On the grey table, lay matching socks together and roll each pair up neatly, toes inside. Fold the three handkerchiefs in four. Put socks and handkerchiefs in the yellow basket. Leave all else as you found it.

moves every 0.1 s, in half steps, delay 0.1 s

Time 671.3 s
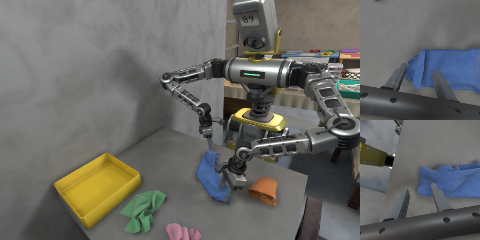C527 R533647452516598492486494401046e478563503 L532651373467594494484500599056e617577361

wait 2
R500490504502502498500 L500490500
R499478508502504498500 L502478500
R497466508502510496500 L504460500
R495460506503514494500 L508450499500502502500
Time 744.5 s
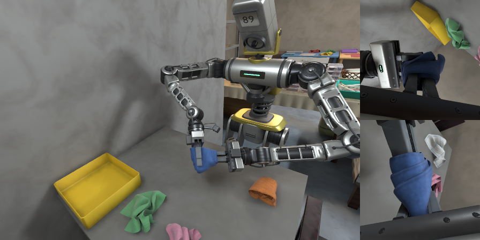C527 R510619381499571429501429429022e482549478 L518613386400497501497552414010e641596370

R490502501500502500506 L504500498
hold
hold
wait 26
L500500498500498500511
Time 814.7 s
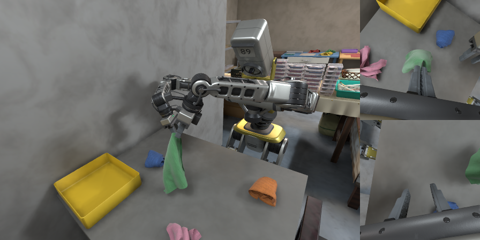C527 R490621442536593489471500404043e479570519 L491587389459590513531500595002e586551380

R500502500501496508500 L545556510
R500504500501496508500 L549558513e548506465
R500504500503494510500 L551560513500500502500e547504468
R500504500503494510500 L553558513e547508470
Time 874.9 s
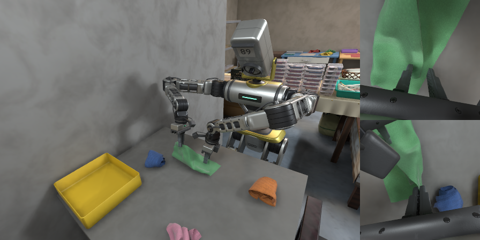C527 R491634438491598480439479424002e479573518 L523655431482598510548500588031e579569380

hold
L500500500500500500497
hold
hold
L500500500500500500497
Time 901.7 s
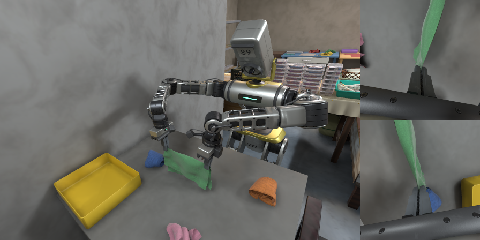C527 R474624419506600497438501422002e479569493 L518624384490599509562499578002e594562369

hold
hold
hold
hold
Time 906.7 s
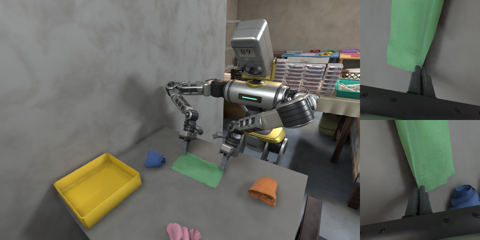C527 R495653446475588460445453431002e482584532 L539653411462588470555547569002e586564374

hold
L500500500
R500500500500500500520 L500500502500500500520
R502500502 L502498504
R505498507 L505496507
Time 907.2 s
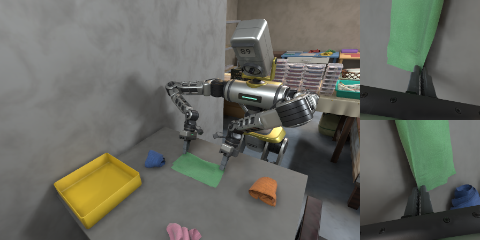C527 R495653446475588460445453431019e482584532 L539653411462588470555547569019e586564374

R511496515504500496500 L513494515
R516494520509500493500 L518494522
R513492515509500491500 L514492517504500500500
R505490509509500491500 L509490509510502501500
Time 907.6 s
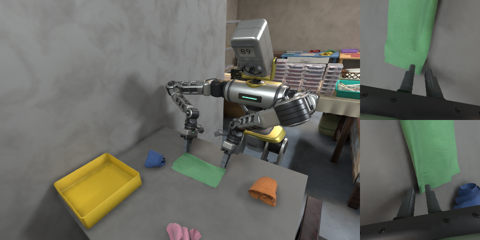C527 R497652449478590463444457429022e482583533 L542652414462588470555547569022e585563375

R497486506509500489500 L506486501514504503500
R496480504509498487500 L506484497518506504500
R494476503507498487500 L507480495520506506500
R490474501507498487500 L509476493520506506500
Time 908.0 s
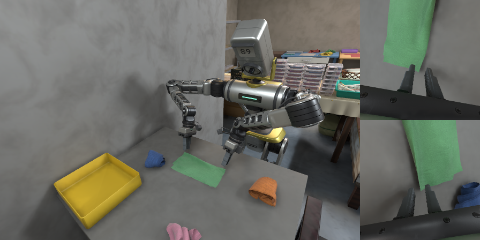C527 R497649450486594469441467426022e483581534 L543649414459589481557541572022e591562370

R486470501507498487500 L511474489520506504500
R486468501507498487500 L513472489518506504500
R490474501505498490500 L511478491514506503500
R492484501505500494500 L507486495510504501500
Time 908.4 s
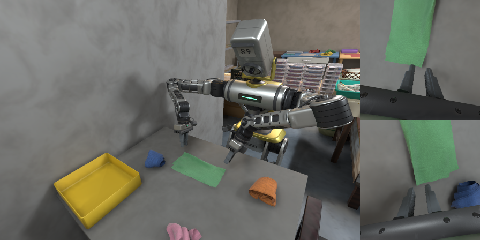C527 R495643451495596473440476424022e483579535 L545644413456590494558533574022e605560364

R496492500502500496500 L502494498
L500498500
hold
hold
R496500498502500500484e498490496 L494500497500498500484
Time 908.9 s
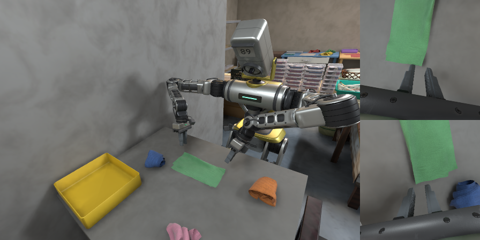C527 R494641451498597475439479423022e483579535 L546642412455590499559530575022e610559362

R492502495 L484500496502498498500e489490509
R487502489504500498500 L471500493503498492500e479486512
R485502484506500499500 L457502492503498488500e468488515
R482504482506502499500 L451504491505498488500
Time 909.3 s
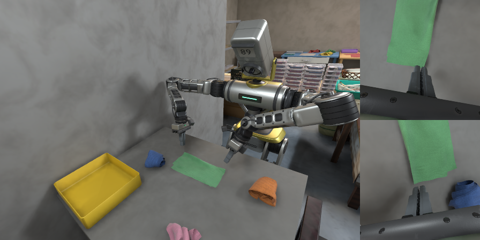C527 R492641449499597477439481423002e482577533 L543642411458591499559528576002e607557364

R481504484506502499500 L451502491507498491500
R483504484506500499500 L453500491505496490500
R485506484508500499500 L453502491505496488500
R485506484508500499500 L453504491505496488500
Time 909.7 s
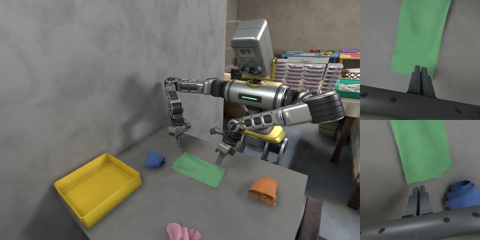C527 R489642446500598482438485423002e480576527 L532643409465594502559520578002e600558367

R485506484506500499500 L450504493505498490500
R485508484506500497500 L450502493505498490500
R485508484506500497500 L450504493505498490500
R488508483504500498500 L446504495503498492500
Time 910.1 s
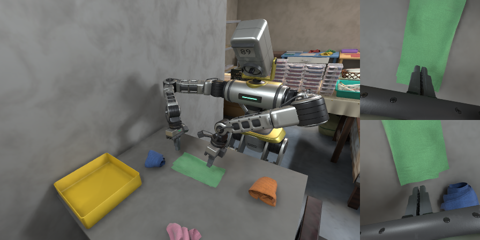C527 R486643443501599486438490422002e479576520 L523643408472596505559513579002e593562370

R488508483504500498500 L442506496503500494500
R486510483504500498500 L438508496503500494500e455524532
R486510483504500498500 L438510494503500494500
R487512485504502498500 L444512494501500494500
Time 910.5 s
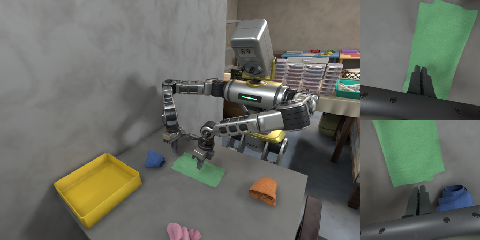C527 R483645439503600490438494422002e478576514 L511644407478597508559507580002e584568375

R489514487504500498500 L452514497501498494500
R491516489504500498500 L462516498503498494500
R493520493504500496500 L474518499503500494500
R496528496504500498500 L486528499500500496500
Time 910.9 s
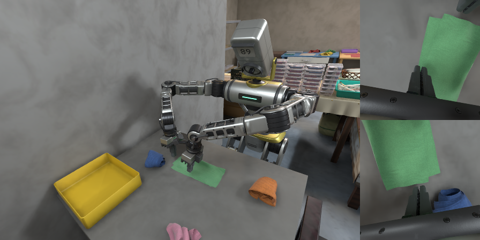C527 R480648436504600494438498422002e477577509 L500647406483598509559503581002e575574383

R500536500 L496538500
R500534500 L500534498500500500500
R500524500 L500522500
L500512500
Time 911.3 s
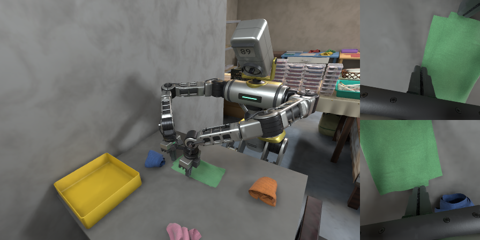C527 R480655435505600496438500422002e477580507 L497654406486598510559500581002e573580385

R500502500
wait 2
R500500500
R500502500 L498502500
R500504500 L498504500
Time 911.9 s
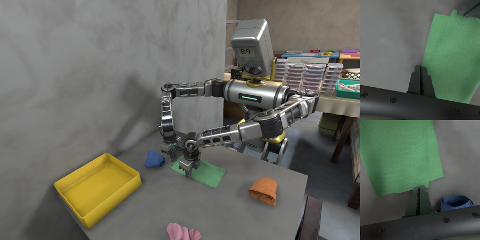C527 R480656435505600496438500422002e477580507 L497656406486598510559500581002e573581385

R500506500 L500506500
L502506500
hold
hold
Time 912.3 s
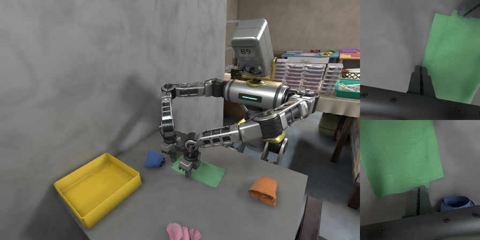C527 R480657435505600496438500422002e477580507 L497656406486598510559501581002e573581386

hold
R498502498
R496502496500498500500
R495504491500496500500
R493504491500494500500
R493502491
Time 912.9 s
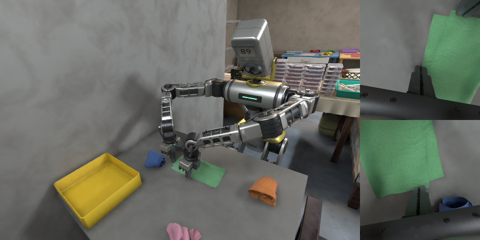C527 R479657434505600496439500421002e477581506 L497656406485598510559501581002e573581385

R495504491500496500500
R495504489500494500500
R493504491
R493504491500496500500 L500504500
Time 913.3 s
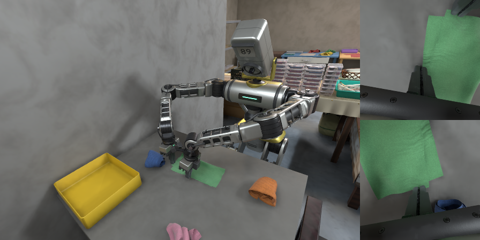C527 R478657433505600496442500419002e477581504 L497656406485598510559501581002e573581385

R493504491500496500500
R493504491500494500500
R493504491 L500506500
R495504491500496500500
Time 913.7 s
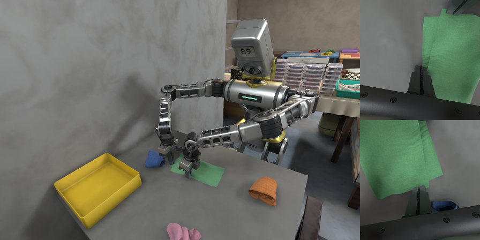C527 R477657431506600496445500417002e477581502 L497656406486598510559501581002e573581386

R496504496
hold
hold
R498496500 L502496500
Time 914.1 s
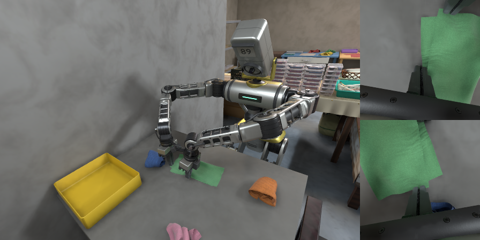C527 R476657430506600496447500415002e477581501 L497656406486598510559500581002e573581386

R498484502 L502484500
R498470502 L502464496
R498460502498502500500 L507452495502500502500
R498464502496504500500 L511454491504500504500
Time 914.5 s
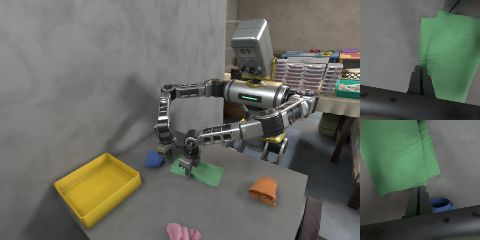C527 R476652430506600496446499416002e477580502 L498651405485598510559501581002e573579385

R498470502494504499500 L513460487505502507500
R498476502492504499500 L520464482507502509500
R500478504492504497500 L527466474507502509500e542474460
R502480504492504497500 L531468469507502509500e544478460
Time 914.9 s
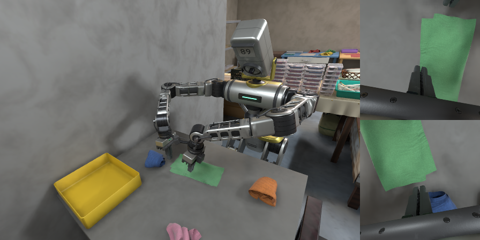C527 R475646430506599491444496417002e477578506 L502643402480597514560500580002e579574378

R500480504492504499500 L534470465507502509500
R502482504492504499500 L540474460507500507500
R502486504492504499500 L547476456507500507500
R502490504492502497500 L551482451507502509500
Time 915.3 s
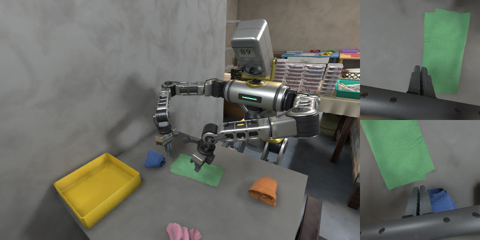C527 R476642431507599485441492420002e477578510 L509636394475595519561500580002e591571369

R502490504492504497500 L556484445507502509500e574498461
R504492504492504499500 L560490440505502507500
R503494506494504499500 L562492440505502507500
R504498504496502500500 L549496453506502505500
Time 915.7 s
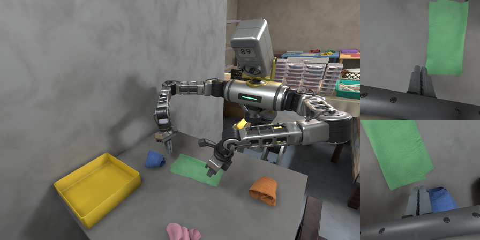C527 R476640432508598479439488421002e478577515 L520633384470592523562500579002e607571360

R502500502496502500500 L531500469504500502500
L513500487
L504500496500500500500
hold
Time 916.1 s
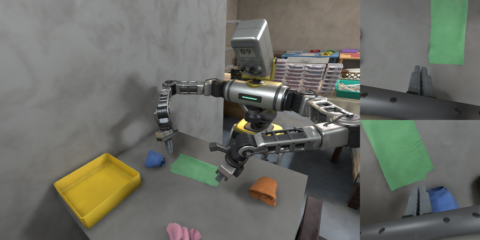C527 R476640433507597477438486423002e478578517 L528633376467591526562500579002e617573357

hold
R500500498502498500500 L501504508498500498533
R500502498506498501500 L506508517495498493500
R500504496510498503500 L509516529491494487500
R499508494512498505500 L512522539488492481500e467474513
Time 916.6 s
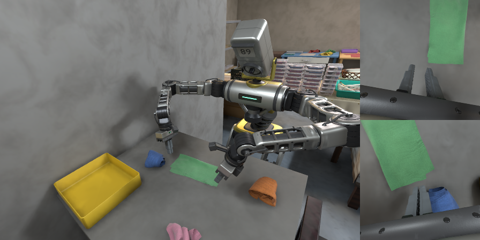C527 R476640433508597479439488422002e478578516 L528634378469592524562500579035e616572357

R499514492514496505500 L514530542486492479500e456470518
R499518494514496505500 L514532538484492478500e452480519
R498522496514496505500 L513534533484492478500e452490519
R498526496514496505500 L509538529484492478500e447494523
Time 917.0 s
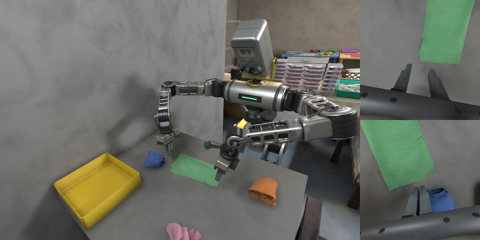C527 R476643431504599488441493420002e477577509 L531639386482597513557499582035e608567361

R500528496516496504500e500498462 L506540523486492479500e443500527
R500530498514498503500e502500464 L506542519486492479500e447502527
R500534498508498503500 L505546515491496487500
R500540500504498502500 L503546512497498494500
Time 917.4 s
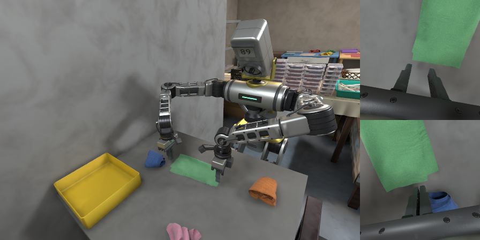C527 R476649430501600499443500418002e477577501 L533648392497600502552500586035e597567366

R500534500 L501536506
R500524500 L500524502
L500510500
hold
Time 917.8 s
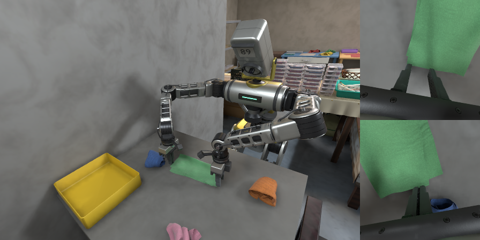C527 R476656430500600500444501417002e477580499 L533656393500600500551500586035e593571367

R500500500
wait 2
R500502500 L500502500
R500504500
L500504500
